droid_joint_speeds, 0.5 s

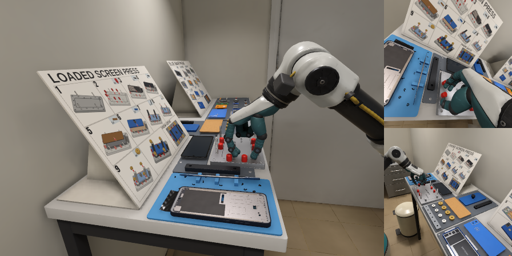R joints 33 2 100 -15 -94 24, 563 -293 33, 0 0 -100, 87 -49 0, 27, tips 15 26 124, 23 68 126, 7 68 125, -10 41 65, -22 39 59. Torso joints 273. Base. Camera 651 146 240, 7 -95 -31, -100 -6 -6

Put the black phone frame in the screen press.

[0.15, 0.00, 0.08, 0.34, -0.14, -0.48, 0.43, 0.000, -0.019, 0.000, 0.000, 0.020, 0.000, -0.002, 0.020, 0.000, 0.000, 0.000, 0.000, 0.000, 0.000, 0.000, 0.000, 0.000, 0.000, 0.000]
